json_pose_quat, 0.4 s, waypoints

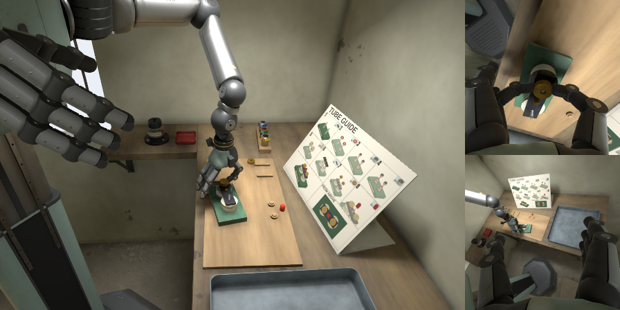R 439 -46 572, 35 71 -61, 82 -55 -17, 126, tips 0 -75 145, 23 74 147, 0 74 147, -23 74 147. L 324 418 75, 0 0 -100, 51 86 0, 21, tips 0 21 128, 23 -78 145, 0 -18 129, -23 -83 143. Base. Camera 707 -227 695, -40 73 -56, 87 49 3
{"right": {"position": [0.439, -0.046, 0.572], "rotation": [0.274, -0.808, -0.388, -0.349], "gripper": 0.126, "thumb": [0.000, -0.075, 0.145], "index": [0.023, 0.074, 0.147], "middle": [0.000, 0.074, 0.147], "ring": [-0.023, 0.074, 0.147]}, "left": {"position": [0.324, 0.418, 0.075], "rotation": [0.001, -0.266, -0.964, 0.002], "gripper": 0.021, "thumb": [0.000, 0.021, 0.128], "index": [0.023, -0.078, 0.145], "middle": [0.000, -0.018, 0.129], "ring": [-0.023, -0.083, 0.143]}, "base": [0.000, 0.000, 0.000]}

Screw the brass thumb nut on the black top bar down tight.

{"left": {"position": [0.325, 0.418, 0.076], "rotation": [-0.002, -0.410, -0.912, 0.000], "gripper": 0.007, "thumb": [0.000, 0.003, 0.117], "index": [0.023, -0.077, 0.145], "middle": [0.000, 0.011, 0.110], "ring": [-0.023, -0.078, 0.145]}}
